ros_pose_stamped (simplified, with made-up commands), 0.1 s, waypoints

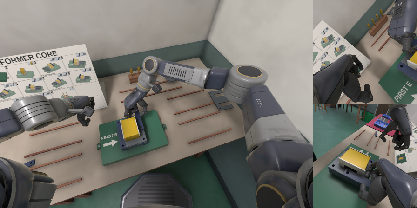R 397 85 68, -30 -13 -95, -35 94 -2, 9, tips 18 30 108, 18 61 108, 7 45 62, -10 43 56, -22 42 51. L 381 270 113, 0 -1 -100, -100 1 0, 27, tips 16 -18 107, 16 -77 108, 6 -44 74, -10 -40 66, -21 -39 60. Base. Head 0 55. Camera 105 2 591, 57 0 -82, 0 -100 0
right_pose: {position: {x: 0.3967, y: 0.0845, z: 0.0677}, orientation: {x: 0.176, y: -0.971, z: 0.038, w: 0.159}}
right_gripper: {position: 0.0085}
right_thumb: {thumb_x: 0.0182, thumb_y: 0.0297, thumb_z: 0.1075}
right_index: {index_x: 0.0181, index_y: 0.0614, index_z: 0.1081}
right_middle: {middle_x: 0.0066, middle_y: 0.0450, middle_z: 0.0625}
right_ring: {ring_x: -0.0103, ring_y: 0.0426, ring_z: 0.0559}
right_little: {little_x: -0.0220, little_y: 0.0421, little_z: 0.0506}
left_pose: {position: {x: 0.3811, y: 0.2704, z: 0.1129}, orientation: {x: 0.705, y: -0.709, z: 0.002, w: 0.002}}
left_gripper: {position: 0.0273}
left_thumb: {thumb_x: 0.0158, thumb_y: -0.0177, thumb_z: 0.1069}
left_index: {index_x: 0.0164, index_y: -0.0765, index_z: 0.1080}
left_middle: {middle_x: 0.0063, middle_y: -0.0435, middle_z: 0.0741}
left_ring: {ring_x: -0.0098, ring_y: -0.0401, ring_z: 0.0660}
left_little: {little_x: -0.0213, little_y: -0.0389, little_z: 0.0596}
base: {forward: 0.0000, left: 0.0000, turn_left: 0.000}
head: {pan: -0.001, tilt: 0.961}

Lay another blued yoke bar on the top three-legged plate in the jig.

right_pose: {position: {x: 0.3976, y: 0.0853, z: 0.0671}, orientation: {x: 0.170, y: -0.973, z: 0.033, w: 0.156}}
right_gripper: {position: 0.0000}
right_thumb: {thumb_x: 0.0182, thumb_y: 0.0337, thumb_z: 0.1055}
right_index: {index_x: 0.0191, index_y: 0.0574, index_z: 0.1061}
right_middle: {middle_x: 0.0066, middle_y: 0.0450, middle_z: 0.0624}
right_ring: {ring_x: -0.0101, ring_y: 0.0419, ring_z: 0.0561}
right_little: {little_x: -0.0216, little_y: 0.0421, little_z: 0.0505}
left_pose: {position: {x: 0.3813, y: 0.2696, z: 0.1130}, orientation: {x: 0.705, y: -0.709, z: 0.002, w: 0.002}}
left_gripper: {position: 0.0274}
left_thumb: {thumb_x: 0.0158, thumb_y: -0.0176, thumb_z: 0.1069}
left_index: {index_x: 0.0164, index_y: -0.0767, index_z: 0.1080}
left_middle: {middle_x: 0.0063, middle_y: -0.0435, middle_z: 0.0742}
left_ring: {ring_x: -0.0099, ring_y: -0.0401, ring_z: 0.0661}
left_little: {little_x: -0.0210, little_y: -0.0389, little_z: 0.0597}
base: {forward: -0.0002, left: 0.0007, turn_left: 0.000}
head: {pan: 0.000, tilt: 0.957}
